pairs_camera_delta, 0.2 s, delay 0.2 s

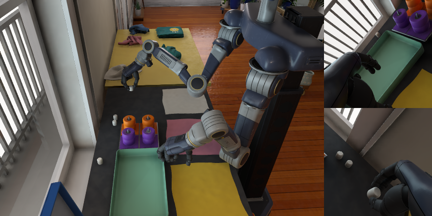R -163 -112 1341, -1 80 60, -97 13 -18, 14, tips 15 31 124, 24 61 125, 6 59 125, -10 43 56, -22 42 51. L 50 185 915, 0 80 60, 96 18 -23, 75, tips 14 -2 124, 24 -91 126, 6 -92 125, -10 -40 66, -21 -39 60. Base. Camera 848, 0 -80 -60

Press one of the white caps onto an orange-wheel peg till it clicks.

R: position x=+33 y=+43 z=-52 rotation rx=+0.2 ry=-1.2 rz=-1.4 grip=-13 thumb thumb_x=+3 thumb_y=+19 thumb_z=-7 index index_x=-2 index_y=-12 index_z=-4 middle middle_x=+0 middle_y=-8 middle_z=-4 ring ring_x=+0 ring_y=+0 ring_z=+0 little little_x=+1 little_y=-1 little_z=+1 | L: position x=+0 y=+0 z=+0 grip=-1 thumb thumb_x=+0 thumb_y=+0 thumb_z=+0 index index_x=+0 index_y=+0 index_z=+0 middle middle_x=+0 middle_y=+0 middle_z=+0 ring ring_x=+0 ring_y=+0 ring_z=+0 little little_x=+0 little_y=-1 little_z=+0 | base forward=+0 left=+0 turn_left=+0.0
